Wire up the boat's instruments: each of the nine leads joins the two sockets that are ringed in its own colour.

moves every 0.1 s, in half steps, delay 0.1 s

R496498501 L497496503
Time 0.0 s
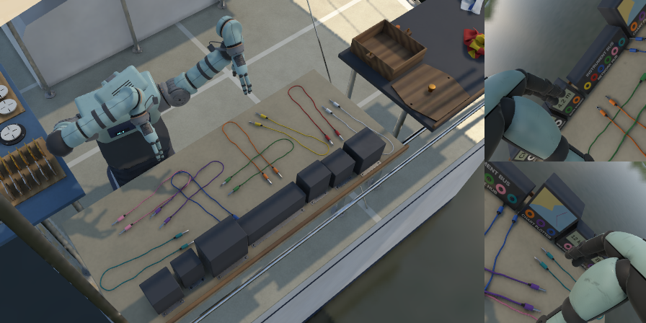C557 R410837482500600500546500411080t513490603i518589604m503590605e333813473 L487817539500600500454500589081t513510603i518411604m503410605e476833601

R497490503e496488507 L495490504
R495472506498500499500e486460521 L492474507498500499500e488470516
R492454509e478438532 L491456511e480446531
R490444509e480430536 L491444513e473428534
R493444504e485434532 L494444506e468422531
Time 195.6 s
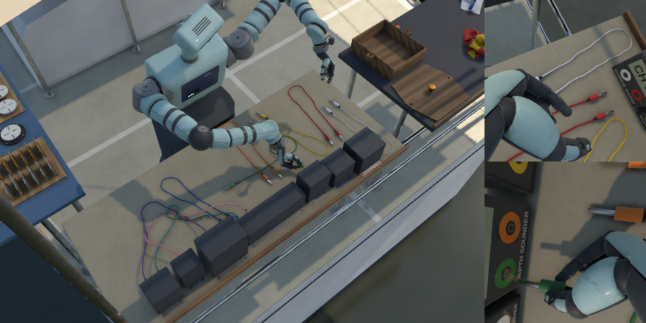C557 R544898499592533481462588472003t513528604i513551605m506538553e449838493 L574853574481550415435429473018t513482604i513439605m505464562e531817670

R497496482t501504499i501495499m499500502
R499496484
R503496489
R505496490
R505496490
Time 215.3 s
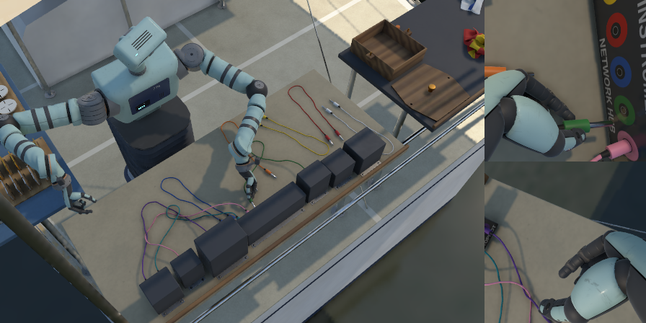C557 R355853433587550495456571445018t513518605i513561605m505537562e274824500 L494898461492533406462412472003t513472604i513449605m506463556e502859567

hold
L507498502
L515498500
L516498499
L516498499
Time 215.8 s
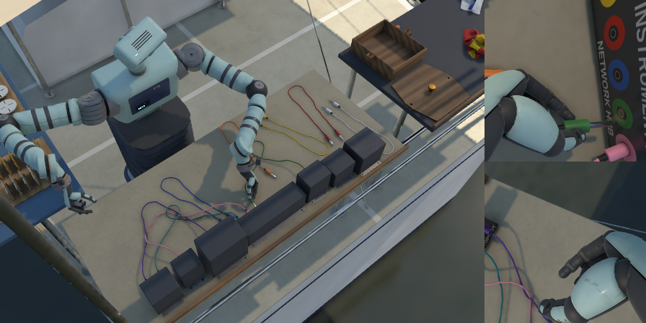C557 R355853433587550495456571445018t513518605i513561605m505537562e274824500 L495898461492533406462412472003t513472604i513449605m506463556e502859567

L512498498
L509498495
L508496491
L506496492
L505496496
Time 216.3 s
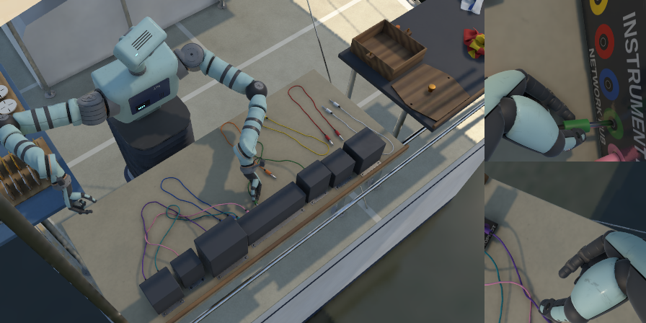C557 R355853433587550495456571445018t513518605i513561605m505537562e274824500 L499898459492533406462412472003t513472604i513449605m506463556e502859566

hold
hold
hold
hold
hold
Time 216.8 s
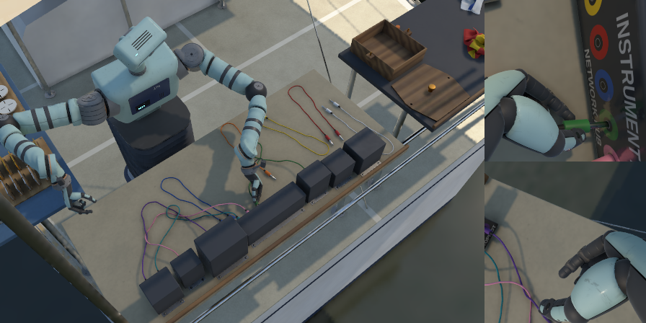C557 R355853433587550495456571445018t513518605i513561605m505537562e274824500 L499898458492533406462412472003t513472604i513449605m506463556e502859565

L501498504
L503498503
hold
hold
L496496501503490503500t502495499i501505499
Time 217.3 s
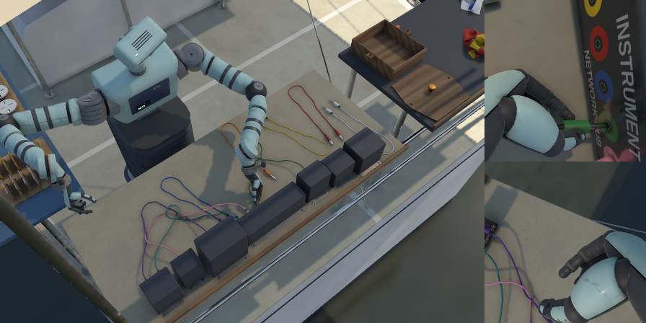C557 R355853433587550495456571445018t513518605i513561605m505537562e274824500 L500898458492533406462412472003t513472604i513449605m506463556e502859565

L493494498506480505500t502491497i502509497m500500499
L492492494507478504500t502490497i502511497m500500498
L494492494507478504500
L498492492505484503500t502489497i502512496m500500498
L505496490502492501500t501490497i501510496m500499498
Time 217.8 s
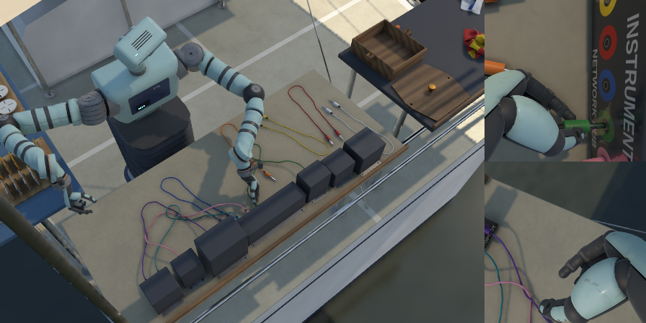C557 R355853432587550495456571445018t513518605i513561605m505537562e274824500 L498897457507538408471412461002t513471604i514450605m506463555e499857560

L510496486t502488496i501513495
L513496488t503485495i502516494
L508498493t503483493i503518493
Lt505481492i504520491
Lt505479490i504523489
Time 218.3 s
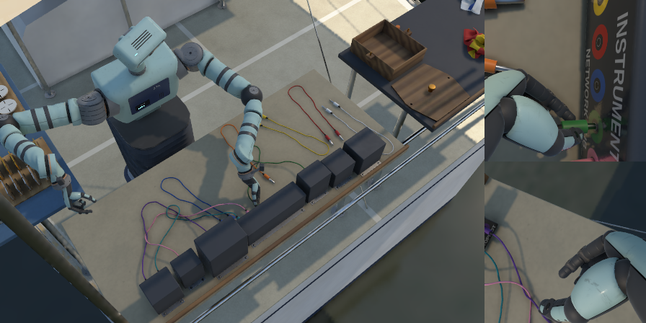C557 R355853433587550495456571445018t513518605i513561605m505537562e274824500 L500897455509539408472413460001t512470604i513450605m506462553e497857557

Lt505478490i505524489
Lt504483493i503518492
Lt501494498i500506498
Lt500501500i500499500
Lt500501500i500499500
Lt501502500i500498500
Lt501502500i500498500
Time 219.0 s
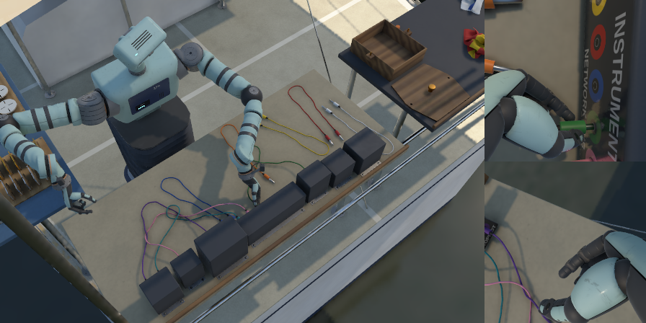C557 R355853432587550495456571445018t513518605i513561605m505537562e274824500 L500897454509539408472413460004t511472604i513448605m506462553e497857557

hold
Lt501501500
L499496504
L495498510498506499500t500501500m500500501
L490498516495514497500t500502500i500499500m500499503
L489500518495518497500t500503501m500500504
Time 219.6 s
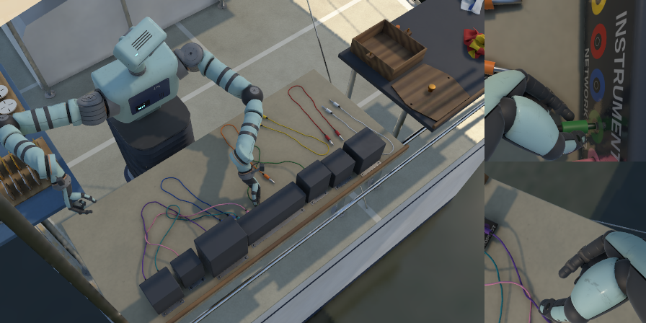C557 R355853432587550495456571445018t513518605i513561605m505537562e274824500 L500898455506538408470412462007t512474604i513446605m506462553e498857558

L489500518495516497500i500499500m500501507
L488500516494516495500
L490498516496516495500m500500503
L493498511498510499500m500500502
L498498507
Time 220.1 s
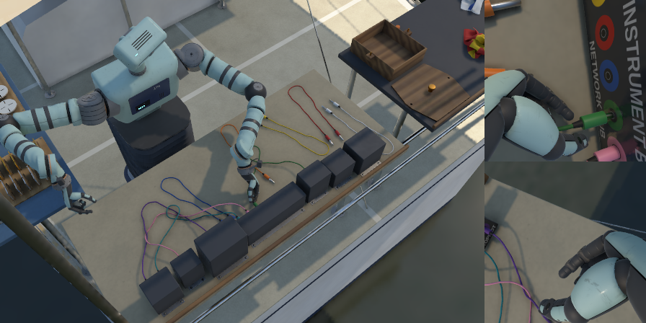C557 R355853433587550495456571445018t513518605i513561605m505537562e274824500 L496898459494534406462412471010t512477605i513445605m506463560e501859564

hold
Lt501497500i500502500m499500501
Lt500495500i500504500
Lt500495500m500500501
Lt500495500i500504500
Lt500495500i500504500
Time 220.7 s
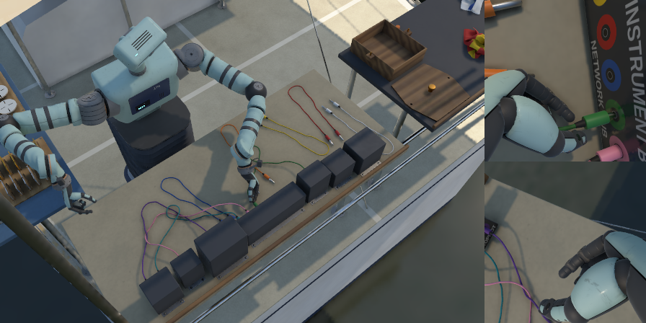C557 R355853432587550495456571445018t513518605i513561605m505537562e274824500 L496898459493534406462412471005t513473605i513448605m505463562e502859565

Lt500495500i500504500
Lt500495500i501505500
Lt500495500i501505500
Lt500500499
Lt501494498i501505498
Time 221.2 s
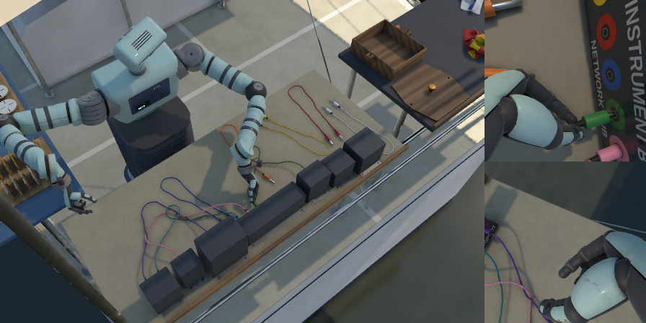C557 R355853433587550495456571445018t513518605i513561605m505537562e274824500 L496898459493534406462412471000t513468605i514452606m506463562e502859565

Lt501489496i501510496m500500497
Lt501486496i502511496
hold
Lm500500497
Li501512496
Lt501487495m500500497
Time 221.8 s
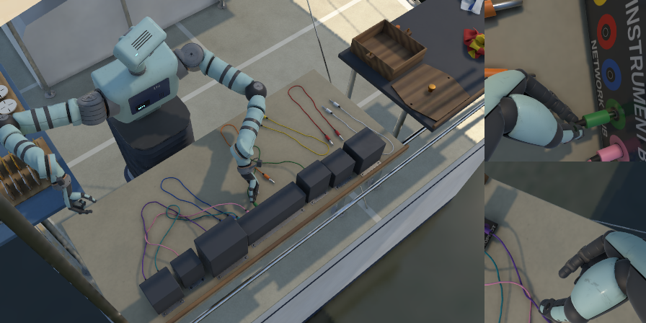C557 R355853433587550495456571445018t513518605i513561605m505537562e274824500 L496898459493534406462412471000t513467605i515453606m506463558e502859565

Li502513495m500500497
L503498497
L508498491m500500498
L513496488
L516498485m500499498
L516498483
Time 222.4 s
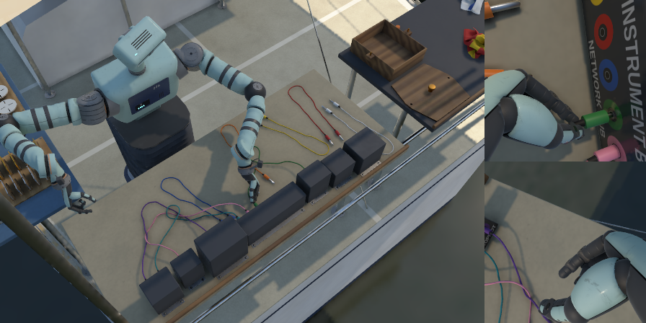C557 R355853433587550495456571445018t513518605i513561605m505537562e274824500 L497898458493534406462412471000t513467605i515453606m506463554e501859564

L514498483
L516498485
L518498482499500498500
hold
Lt505487496
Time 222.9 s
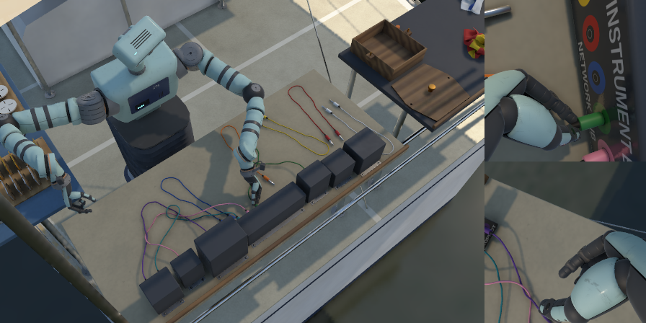C557 R355853433587549495456571445018t513518605i513561605m505537562e275824500 L499898455492534406462412471000t509467604i515454606m506462553e499859561

L505498496t504494498i500506498m500501502
L499498504t504506500i499494500m500500505
L499498504t503514500i498487500m500502507
L499496504t503514500i498485500m500502505
Lt502512500i499489500m500501503
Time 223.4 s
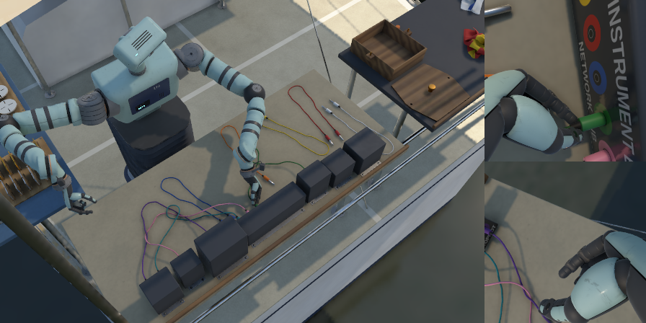C557 R356854432587550495456571445018t513518605i513561605m505537562e275824500 L499899455493534406462412471003t511472605i514449605m506463558e500859562

L496494507t501505500i500496500m500500502
L496496507t500501500i500499500
L497496509m500499502
L498492520
L497482532
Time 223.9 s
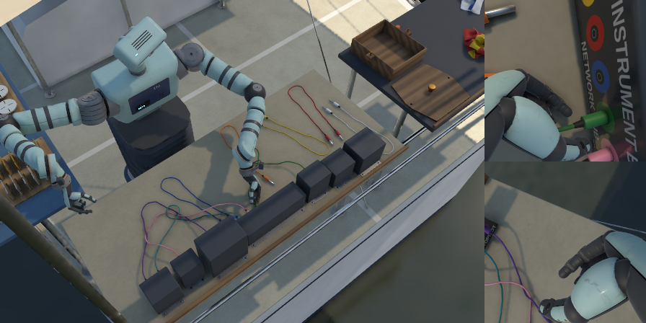C557 R355853433587550495456571445018t513518605i513561605m505537562e274824500 L498898457493534406462412471018t513482605i513439606m506464561e501859563

L495466545
L491452551
L488440550
L486438544
L492460528
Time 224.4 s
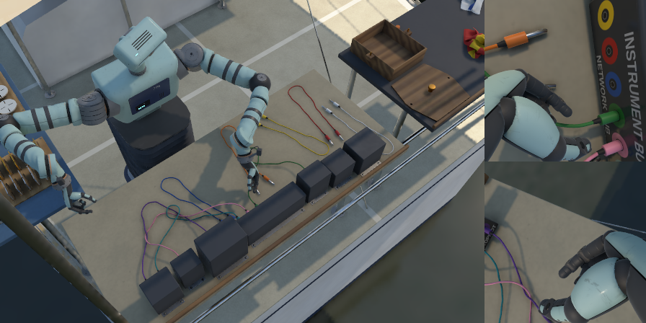C557 R355853433587550495456571445018t513518605i513561605m505537562e274824500 L496888468493534406462412471018t513482605i513439606m506463562e506853572

hold
L501494502
hold
hold
hold
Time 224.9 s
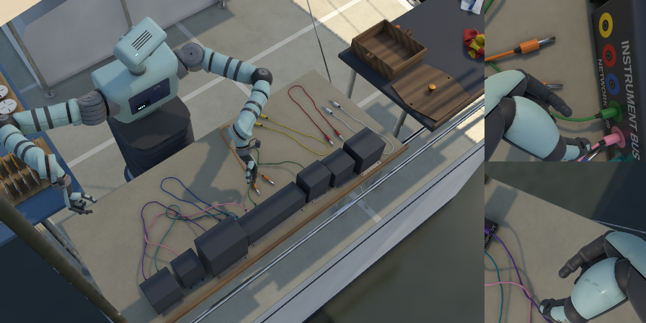C557 R355853432587550495456571445018t513518605i513561605m505537562e274824500 L495883471493534406462412471018t513482605i513439606m506463562e508850575

L499494509509504489500
L497494518518506476500
L496492522518506471500
L497494526518506471500
L498496528520506471500
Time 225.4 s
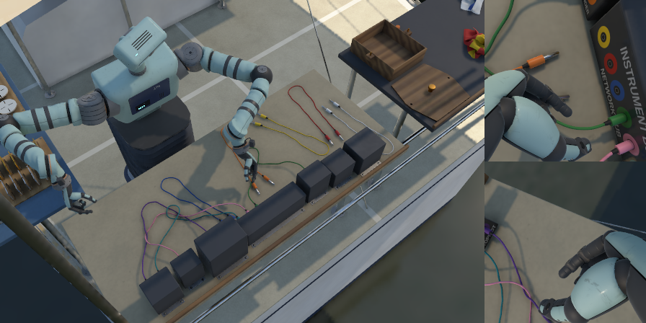C557 R355853432587550495456571445018t513518605i513561605m505537562e274824500 L494883475496546411446424464018t513482605i513439606m506463562e508844573

L498498528520506471500
L496502528518506471500
L496506528518506471500e490466482
L496508526520506471500e487458477
L496512526518506471500e483458472
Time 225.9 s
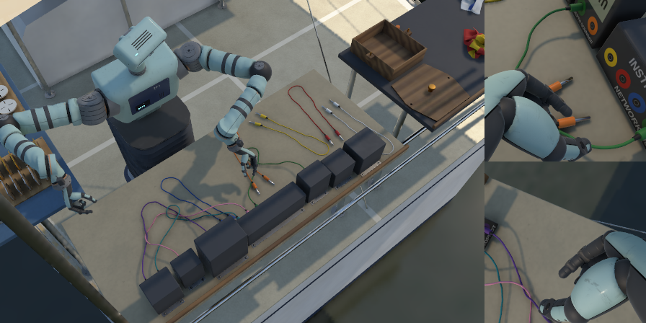C557 R355853433587550495456571445018t513518605i513561605m505537562e274824500 L494885482506561421426450456018t513482605i513439606m506463562e506835570

L497516524518506469500e479462467
L498520520518506469500e476468461
L499524517516506470500e473472458
L500530513516506470500e466480450
L500534508516506470500e460486443
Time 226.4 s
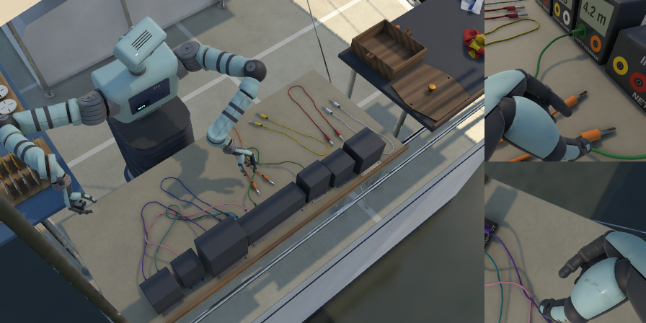C557 R355853432587550495456571445018t513518605i513561605m505537562e274824500 L494892488521569431413481455018t513482605i513439606m506463562e501825562

L501534504515506473500e455490443
L501522502509502483500e469496461
L501504502
hold
L501496504500500500500
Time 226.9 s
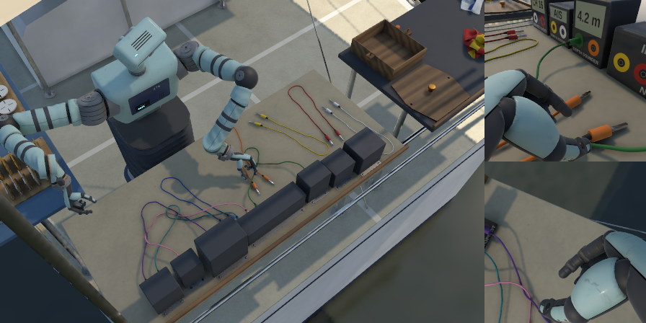C557 R355853432587550495456571445018t513518605i513561605m505537562e274824500 L494898488531571436410500457018t513482605i513439606m506463562e493822551

L502500501t500497500i500504500
L507512488505498503500t500495500i500506500e492508488
L511522476508496506500t500495500i500506500e482512476
L511522476507496504500t500495500i500506500e483514478
L509518481t500496500e486514481
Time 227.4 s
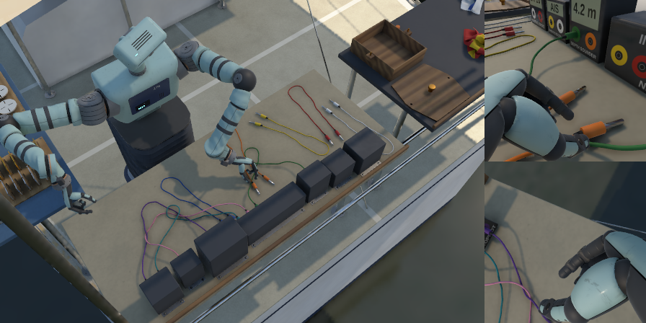C557 R355853432587550495456571445018t513518605i513561605m505537562e274824500 L496902484530574440411500455011t513477605i513445606m506463562e491823548

L509514487t500498499i500504499e490512486
L508512491t500494498i501508498m500500499e490508488
L505506494500500500500t499500500i500502500m499500500
Lt500496499i501504499m500500499
Lt500493498i501508497m500500497
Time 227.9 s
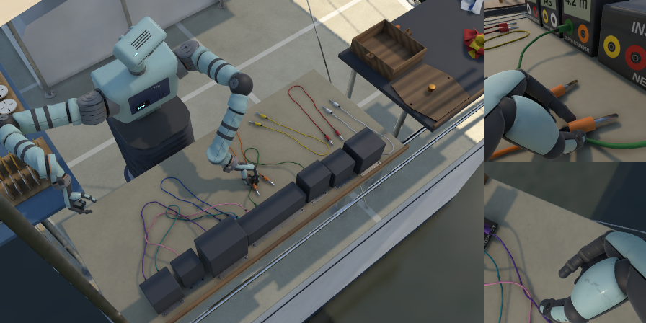C557 R355853433587550495456571445018t513518605i513561605m505537562e274824500 L498905481531575441411500454004t513473604i513450605m505463562e488825545

Lt501491497i502510496
Lm500500497
Lm500500497
Lt500491498
Lm500500497
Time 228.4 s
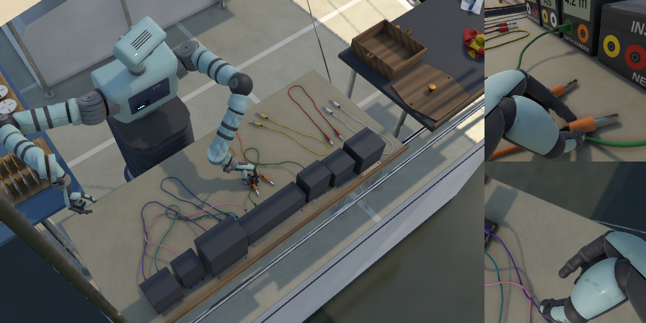C557 R355853433587550495456571445018t513518605i513561605m505537562e274824500 L498905481530575441411500455003t513473603i514451604m505463558e488825545

hold
hold
L501482502m500500498
L500462500499500502500
L492440494493498511500
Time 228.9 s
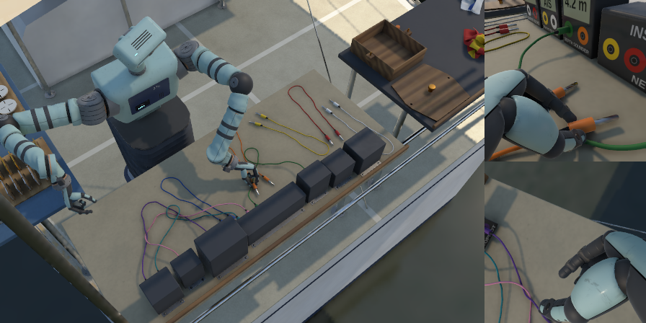C557 R355853432587550495456571445018t513518605i513561605m505537562e274824500 L498903481530575441411500455003t513472604i514451604m506463555e488824545

L480428489487494521500m500499498
L465444481485494526500
L454468474482494531500
L446484468480492531500
L441488464480492531500
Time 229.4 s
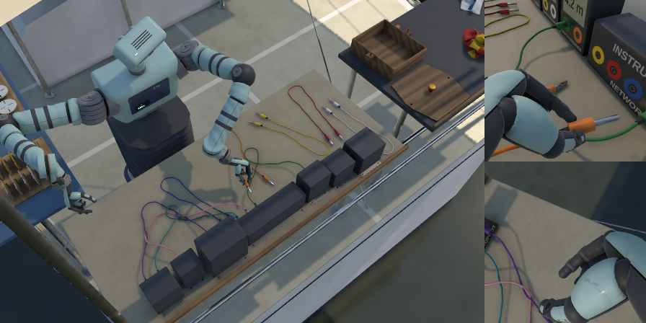C557 R355853433587550495456571445018t513518605i513561605m505537562e274824500 L489890475517572432416474452003t512472604i514452604m506462552e490818549

L434492462480494531500
L431496460478494530500
L435502459478492530500
L436504455478494530500
L443508451478494530500
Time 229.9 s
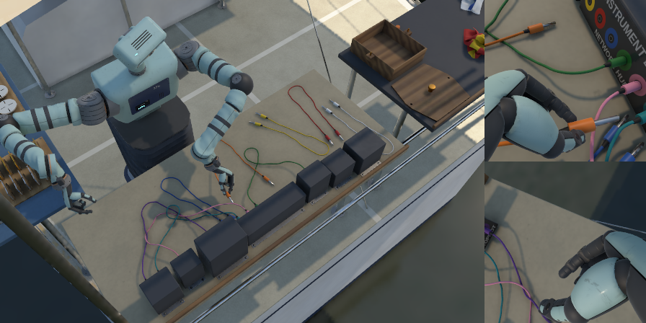C557 R355853433587550495456571445018t513518605i513561605m505537562e274824500 L470889462504560420432443454003t512472604i514452604m506462552e488825545

L451514450478494530500
L461520449475496529500
L473524446475496529500
L488528447477494528500
L501528449479496525500
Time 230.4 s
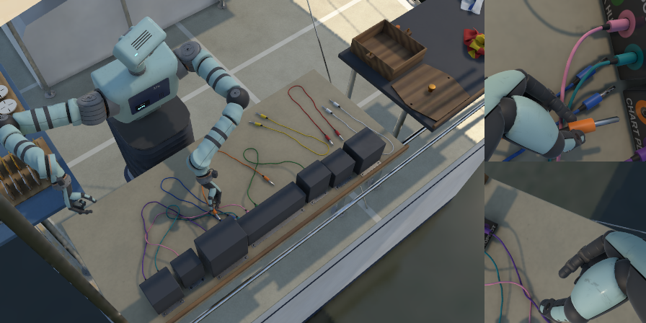C557 R355853433587550495456571445018t513518605i513561605m505537562e274824500 L458895447494542409454418465003t512472604i514452604m506462552e484839540

L513516460486498515500
L517504474
L511500488
hold
hold
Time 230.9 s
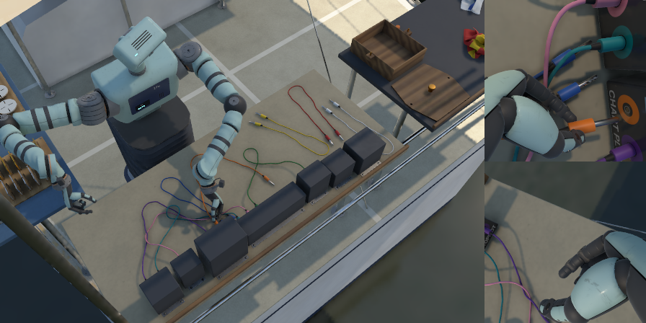C557 R355853432587550495456571445018t513518605i513561605m505537562e274824500 L461898438492534406463412471003t512472604i514452604m506462552e481848538

L501496504498500501500
hold
hold
hold
L506500500
L510502497
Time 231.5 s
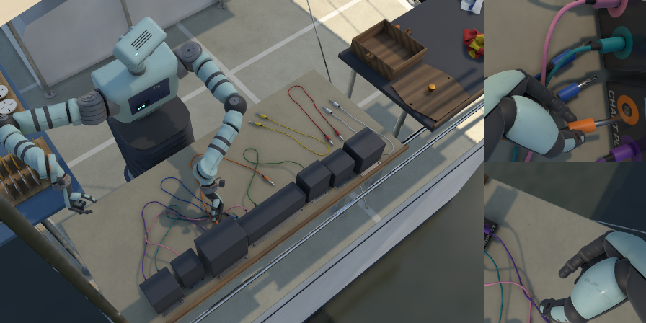C557 R355853432587550495456571445018t513518605i513561605m505537562e274824500 L461898438492533406463412472003t512472604i514452604m506462552e481848538

L511502496
L511502496
L509500495
L507498496
L506498494
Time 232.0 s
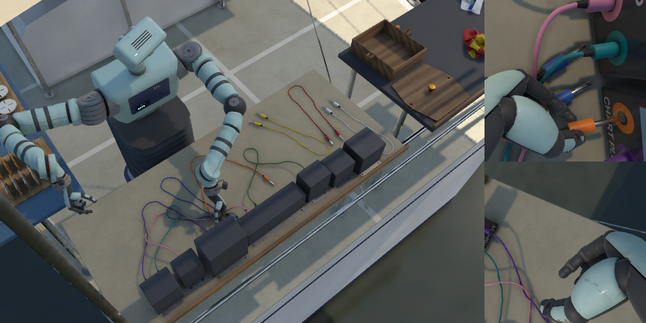C557 R355853432587550495456571445018t513518605i513561605m505537562e274824500 L464899436492533406463412472003t512472604i514452604m506462552e480849538

L506498494
L505496496
hold
hold
hold
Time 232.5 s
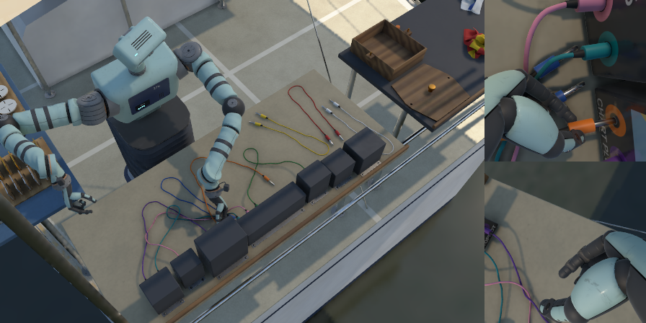C557 R355853432587550495456571445018t513518605i513561605m505537562e274824500 L465899434492533406463412472003t512472604i514452604m506462552e479850537

L502490499508496506500t503485494i502515494m500500501
L503484497516494512500t504477490i504522489
L502488493514496510500t504476490i504522489
L506494492
L512494490i504522489
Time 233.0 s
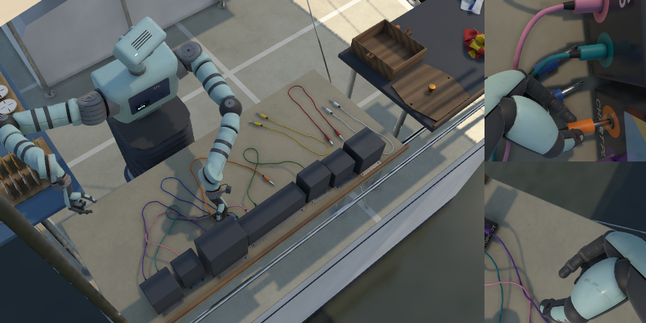C557 R355853432587550495456571445018t513518605i513561605m505537562e274824500 L465898433493541409469412463002t511471603i514452604m506462553e476848535

L515496487500500500500
L509498489
hold
hold
hold
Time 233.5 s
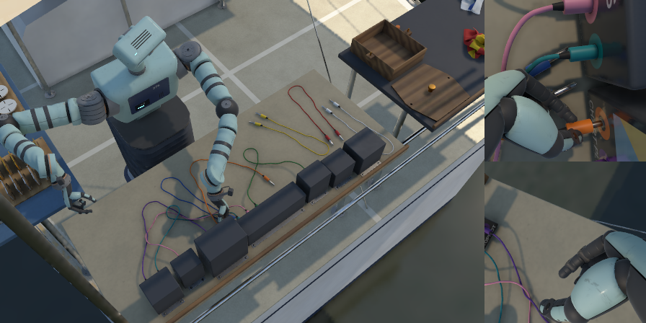C557 R355853433587550495456571445018t513518605i513561605m505537562e274824500 L467898431492541409470412463001t510471603i514453604m506462553e473848533

Lt503488496i502512496
Lt500499500i500501500
Lt500501500i500499500
Lt501502500i499498500
Lt501502500
Lt501502500i500497500
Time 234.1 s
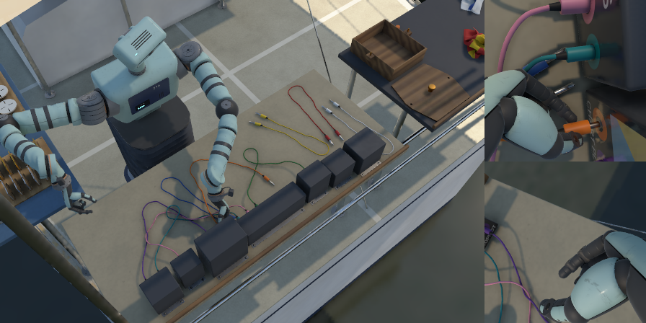C557 R355853432587550495456571445018t513518605i513561605m505537562e274824500 L467898431492541409470412463005t509473604i514451605m506462553e473848533

hold
hold
L497496509497500497500t501501500i499499500m500501502
L490498516492502494500t502501500i499498500m500501505
L483500520489504493500i499498501m500502506
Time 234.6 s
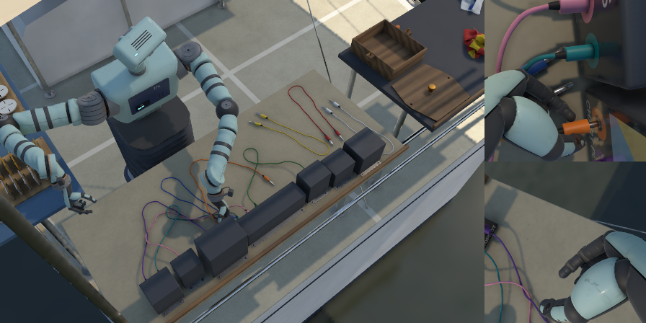C557 R355853432587550495456571445018t513518605i513561605m505537562e274824500 L467898431493540409468412464008t510475604i514448605m506462554e474848533

L481498520489504491500t502501501i499498501m500502504
L484498517491504492500m500501503
L493498511495502497500i500499500
Lm500500502
hold
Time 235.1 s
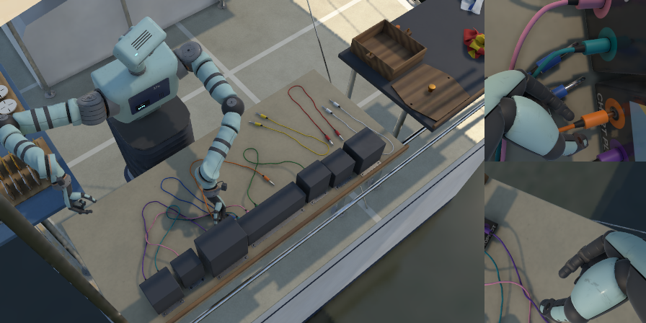C557 R355853433587550495456571445018t513518605i513561605m505537562e274824500 L463898435492533406462412472009t512477605i513445606m506465560e479848537

Lt500494500i500505500m500499502
hold
Lt500494500i500506500
Lt500494500i500506500
Lt500495500i500506500
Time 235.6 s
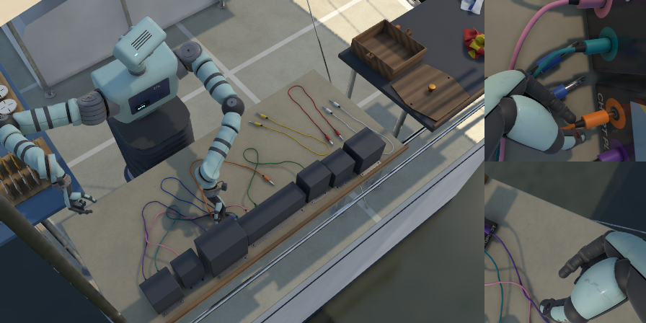C557 R355853433587550495456571445018t513518605i513561605m505537562e274824500 L463898435492533406462412472002t513471605i513450606m506464562e479848537

Lt500494500i501506500
Lt500496499
Lt500493498i501508498
Lt501488496i502513496m500500498
Lt502485495i503516494m500500497
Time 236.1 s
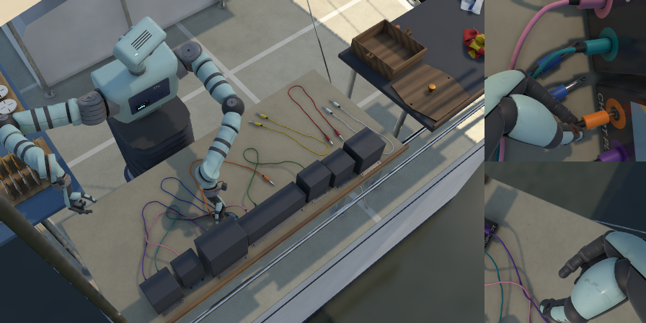C557 R355853433587550495456571445018t513518605i513561605m505537562e274824500 L463898435492533406462412472000t512468605i513454606m506464562e479848537

hold
Lm500500497
Lm500500497
Li498514494
L503496497m500500497
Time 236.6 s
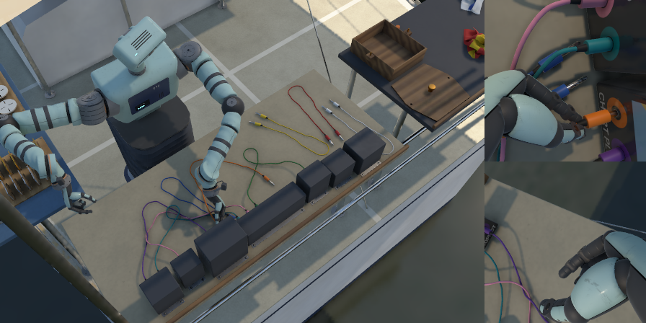C557 R355853433587550495456571445018t513518605i513561605m505537562e274824500 L463898435492533406462412472000t514468605i518455606m506464558e479848537

L508496493
L510496491
L513496488m500500498
L514498483
L517498480
